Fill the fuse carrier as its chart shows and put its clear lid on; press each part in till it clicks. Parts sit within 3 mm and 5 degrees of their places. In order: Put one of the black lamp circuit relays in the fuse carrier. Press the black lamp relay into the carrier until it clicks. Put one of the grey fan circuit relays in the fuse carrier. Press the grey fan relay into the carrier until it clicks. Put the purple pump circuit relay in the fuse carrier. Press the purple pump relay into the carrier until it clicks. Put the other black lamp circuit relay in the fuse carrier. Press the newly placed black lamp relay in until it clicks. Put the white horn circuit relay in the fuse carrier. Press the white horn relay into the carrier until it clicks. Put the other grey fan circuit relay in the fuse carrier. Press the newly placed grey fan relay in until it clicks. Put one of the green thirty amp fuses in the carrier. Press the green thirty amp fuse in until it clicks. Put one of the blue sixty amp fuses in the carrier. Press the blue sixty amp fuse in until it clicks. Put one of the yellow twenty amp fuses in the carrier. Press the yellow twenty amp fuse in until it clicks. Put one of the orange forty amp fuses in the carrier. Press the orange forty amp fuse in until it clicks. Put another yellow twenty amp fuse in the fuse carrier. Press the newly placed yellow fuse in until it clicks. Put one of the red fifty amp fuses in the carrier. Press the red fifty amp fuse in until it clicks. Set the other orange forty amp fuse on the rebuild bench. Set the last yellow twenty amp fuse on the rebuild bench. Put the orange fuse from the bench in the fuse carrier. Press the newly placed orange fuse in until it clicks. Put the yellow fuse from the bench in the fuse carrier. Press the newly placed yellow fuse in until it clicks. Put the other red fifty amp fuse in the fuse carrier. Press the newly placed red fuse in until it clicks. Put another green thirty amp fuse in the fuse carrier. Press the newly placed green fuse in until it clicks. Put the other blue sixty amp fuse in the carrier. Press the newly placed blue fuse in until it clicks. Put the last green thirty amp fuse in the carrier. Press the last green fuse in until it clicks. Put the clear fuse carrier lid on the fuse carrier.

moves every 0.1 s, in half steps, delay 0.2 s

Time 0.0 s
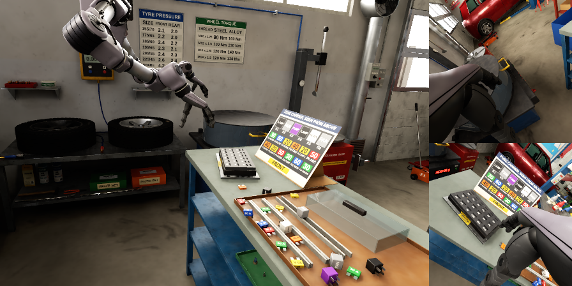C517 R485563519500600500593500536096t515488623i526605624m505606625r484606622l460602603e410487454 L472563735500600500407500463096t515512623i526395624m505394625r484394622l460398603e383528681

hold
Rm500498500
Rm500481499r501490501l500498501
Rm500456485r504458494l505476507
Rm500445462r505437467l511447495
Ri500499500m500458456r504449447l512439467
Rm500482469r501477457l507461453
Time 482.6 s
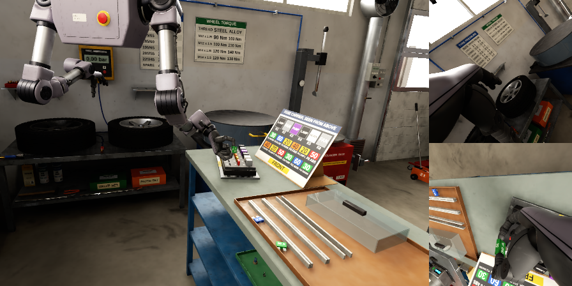C517 R528593534594503466490598481014t513526608i522564610m505545563r488543556l472541551e463537489 L342548629499588548477546414096t515512623i526395624m505394625r484394622l460398603e332537508

R493500523472480514500
R493500523472480514500
R494502525472480514500
R493502523472480514500
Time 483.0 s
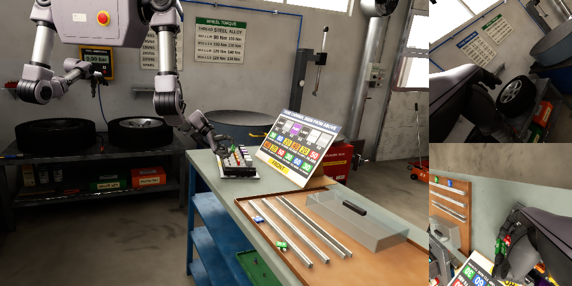C517 R526594539597508479484590460014t513526608i522564610m505545563r488543556l472541551e461539494 L342548629499588548477546414096t515512623i526395624m505394625r484394622l460398603e332537508

R495502523474480514500
R497502521475482512500
R497502523473482512500
R496502525472480514500
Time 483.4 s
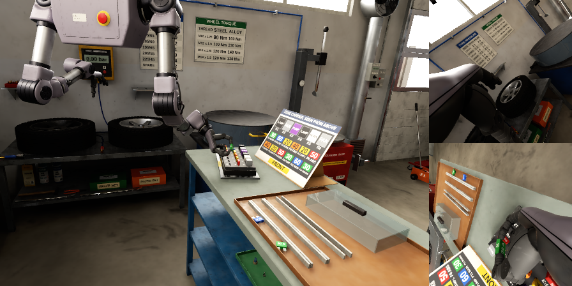C517 R525594544599515491483579441014t513526608i522564610m505545563r488543556l472541551e459540498 L342548629499588548477546414096t515512623i526395624m505394625r484394622l460398603e332537508

R496504527470480516500
R496504525470480516500t503509497i499490495m500500499r500500499
R498504525472480514500t503510497i499489494
R498506525472480514500t503509497i499490495
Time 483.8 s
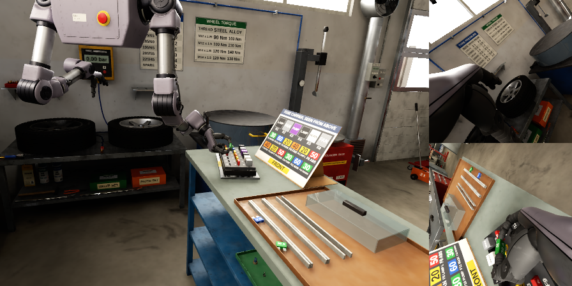C517 R524595550597524501485563424014t513526608i522564610m505545563r488543556l472541551e458541502 L341548629499588548477546414096t515512623i526395624m505394625r484394622l460398603e332537508

R498508527472480516500
R498508525472480516500t502510497i499489495
R497506523474482514500t502509497i499490495
R499508520476484514500
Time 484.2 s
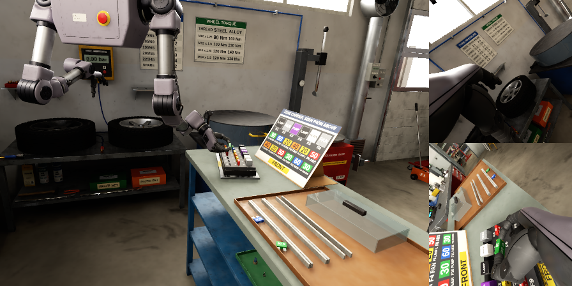C517 R524597555593535508491545411014t514526608i522564610m505545562r488543555l472541551e457542507 L342548629499588548477546414096t515512623i526395624m505394625r484394622l460398603e332537508

R500518514485490508500
R501528506
R500532498
R500526500
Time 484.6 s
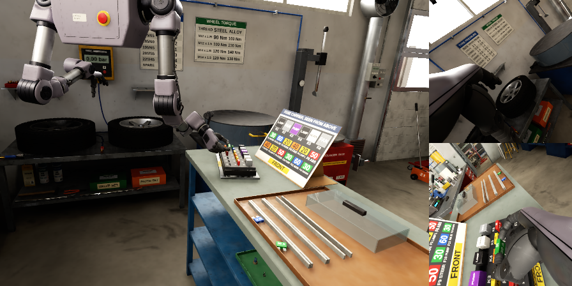C517 R523600559589543511497531405014t514526608i522564610m505545562r488543555l472541551e457542511 L342548629499588548477546415096t515512623i526395624m505394625r484394622l460398603e332537508

R500514500
hold
hold
R498510498500498502500
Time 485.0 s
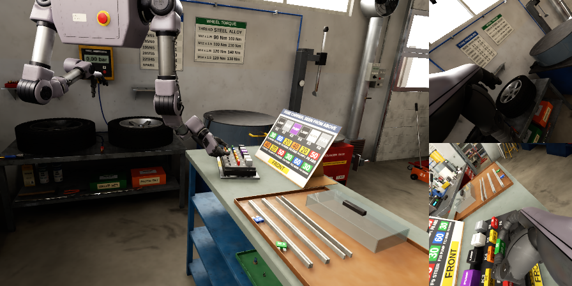C517 R523604559589543511497532405014t514526608i522564610m505545562r488543555l472541551e457543513 L342548629499588548477546414096t515512623i526395624m505394625r484394622l460398603e332537508

R496518499
R495518497498498502500
R498512500
R500512500
R498514498
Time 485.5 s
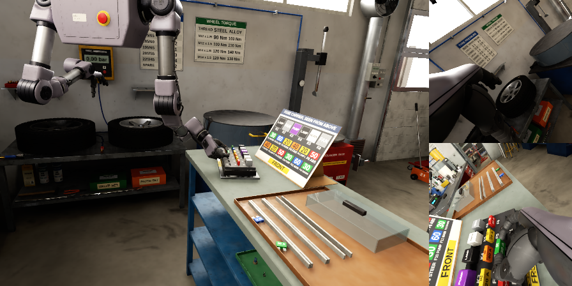C517 R523607558589544512497531405014t514526608i522564610m505545562r488543555l472541551e457543514 L341548629499588548477546414096t515512623i526395624m505394625r484394622l460398603e332537508

R498514498
R498514498t501511496i499488494
R498508500t500513495i499486493
R500502502t499515495i499485492
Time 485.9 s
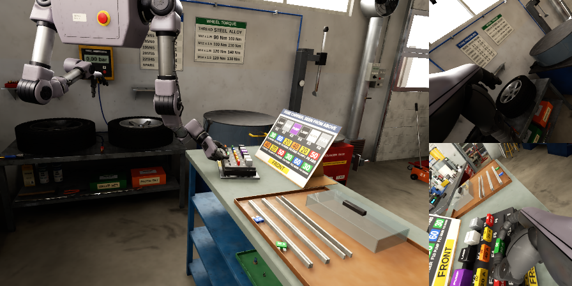C517 R522609558589544512498531405014t516526608i522564610m505545562r488543555l472541551e457543515 L342548629499588548477546414096t515512623i526395624m505394625r484394622l460398603e332537508

Rt500517494i499483491
Rt500519493i499481490
R500502502t500520492i498481489
hold
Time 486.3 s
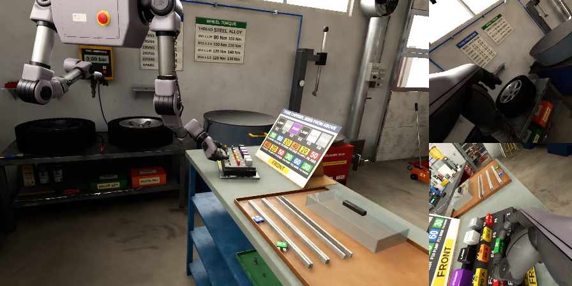C517 R522609558589544513498532405014t516526608i522564610m505545562r488543555l472541551e457543514 L342548629499588548477546414096t515512623i526395624m505394625r484394622l460398603e332537508

Rt500515494i499485492
Rt500505499i499494498
Rt500499500i500500501
Ri500501500
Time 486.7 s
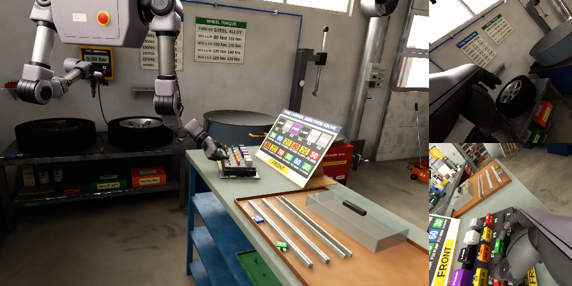C517 R522609558589544513498532405014t516526608i522564610m505545562r488543555l472541551e457543514 L342548629499588548477546414096t515512623i526395624m505394625r484394622l460398603e332537508

Rt500499500
Rt499498500i500501499
Rt499496500i500503499
Rt499493501i501508499m500499503r500499503l500499502
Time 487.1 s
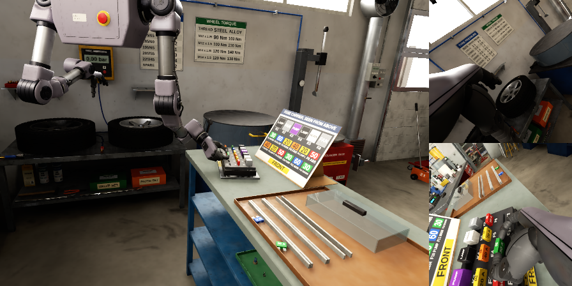C517 R522609558589544513498531405016t517525608i523566610m505545562r488543555l472541551e457543515 L342548629499588548477546414096t515512623i526395624m505394625r484394622l460398603e332537508

Rt498492502m500498507r500497506l501498505
Rt498493501i500504500m500498508r500498507l501497506
R503498504t497495500m500499507r500498506l500498505
R503484504t497496500m500501505r500500505l500499504
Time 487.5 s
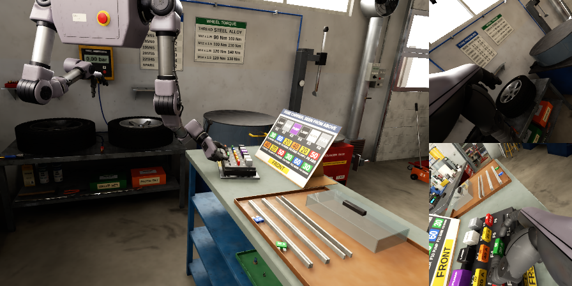C517 R522610558589544513498531405024t517519608i523573609m505543567r488541560l473539554e457543514 L342548629499588548477546414096t515512623i526395624m505394625r484394622l460398603e332537508

R500470502i500499500r500500503
R500466500t499500500m500501502
R500472502t501504500m500500501r500500501
R503482520t501505500
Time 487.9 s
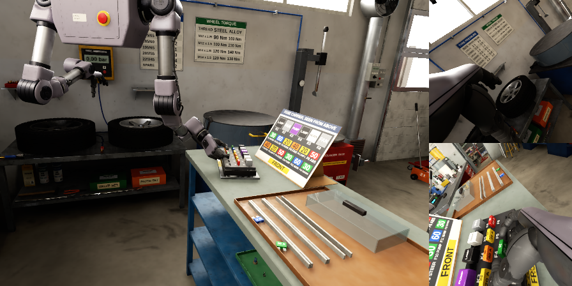C517 R522606558589545513498531405029t514515608i523573609m505544573r489540565l473537559e457543513 L342548629499588548477546414096t515512623i526395624m505394625r484394622l460398603e332537508

R503494538
R504500542
R502504528
R500510512
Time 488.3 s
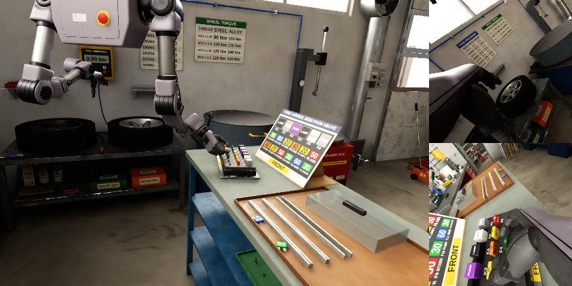C517 R523603563589545512498531405024t515520608i523572609m505544574r489540566l473537559e457543515 L342548629499588548477546415096t515512623i526395624m505394625r484394622l460398603e332537508

R499514504
R498514500
R498512500
R496514501
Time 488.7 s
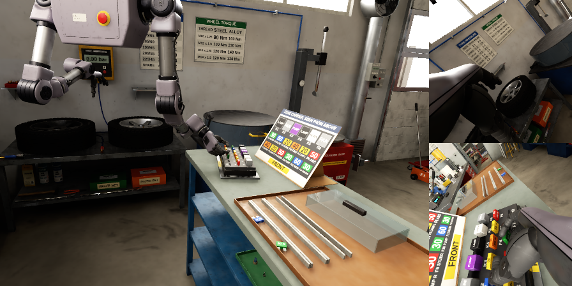C517 R523605566589544512498531405023t515520608i523572609m505544574r489540566l473537559e457543519 L342548629499588548477546414096t515512623i526395624m505394625r484394622l460398603e332537508

R494516501i500501501
R492518503i500502502
R492520503
R493518497i500504502
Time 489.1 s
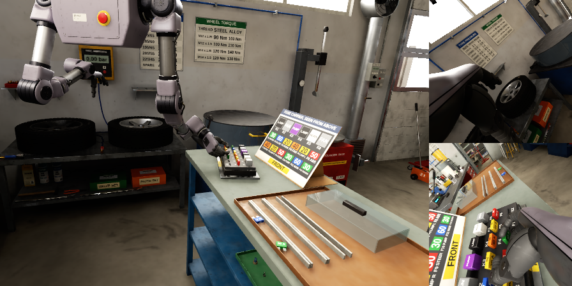C517 R523606566589544512498530405022t515520608i523570608m505544574r489540566l473537559e457543521 L342548629499588548477546414096t515512623i526395624m505394625r484394622l460398603e332537508

R495516491i500504502
Ri500505503
R495516495
Ri500507503
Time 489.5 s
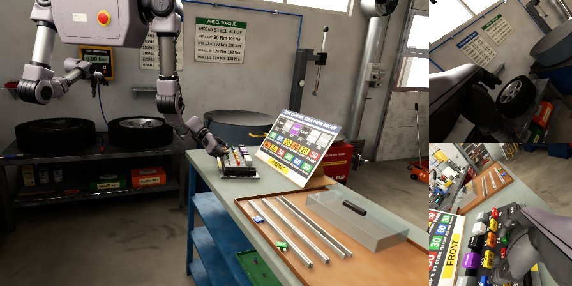C517 R523606566589544512498529404021t515520608i523569608m505544574r489540566l473537559e457543522 L342548629499588548477546415096t515512623i526395624m505394625r484394622l460398603e332537508

Ri501508503
hold
Ri501509503
R497512494t500502500i500503502
R499496494i500501501
R503476493t501506499i500496499m500500499r500500499l500500499
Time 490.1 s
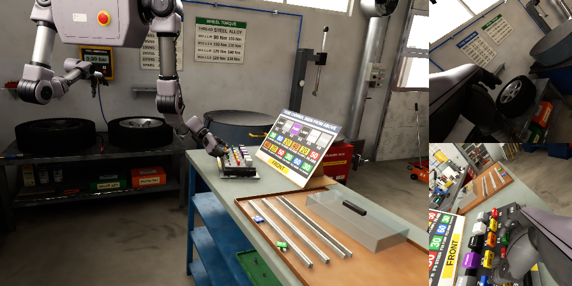C517 R523606566589544511498529404022t515520608i523570609m505544574r489540566l473537559e457543522 L342548629499588548477546415096t515512623i526395624m505394625r484394622l460398603e332537508

R505454495t501510498i499491497m500500497r500500497l500500497
R506444497506502497500t501511497i499489496
R501460482513512490500t499497501i500502502m500500501r500500501l500500501
R503476463522524485500t499494502m500500503
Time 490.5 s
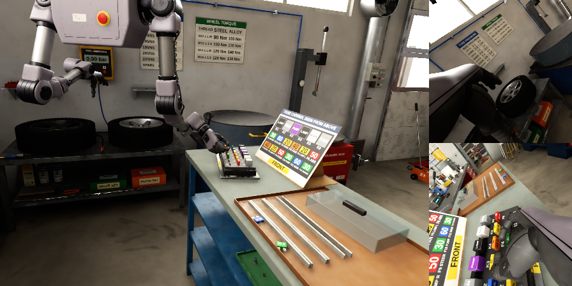C517 R523600566589545512497531405011t516528607i522564607m505544572r489540564l473537557e457543518 L342548629499588548477546414096t515512623i526395624m505394625r484394622l460398603e332537508

R504488445533534479500
R507490436541542474500i500503500
R506494430544546471500
R508496430546548469500
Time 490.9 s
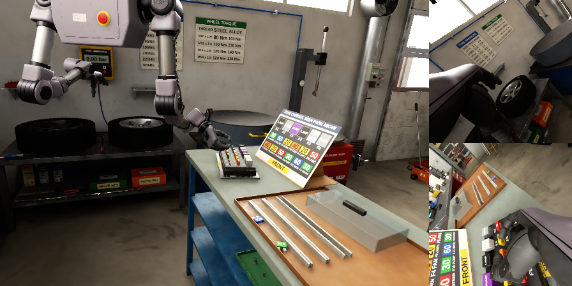C517 R524595557594533503486549414017t515524609i523568610m505544574r489540566l473537559e458542512 L342548629499588548477546415096t515512623i526395624m505394625r484394622l460398603e332537508

R508498430546548469500
R508500430546548469500
R510504430546550469500
R510506432546550467500
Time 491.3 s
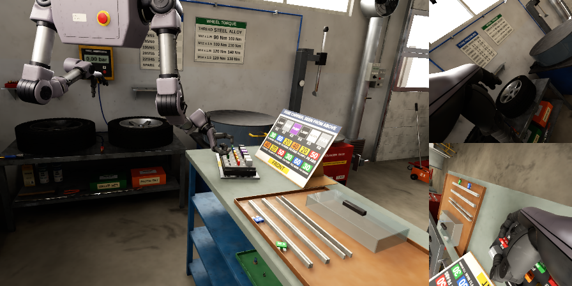C517 R526593542596515478475577441018t515524609i523569609m505544574r489540566l473537559e461541503 L342548629499588548477546414096t515512623i526395624m505394625r484394622l460398603e332537508

R511508434544550467500
R511508436544550469500
R513510435544550467500
R515510437542552468500
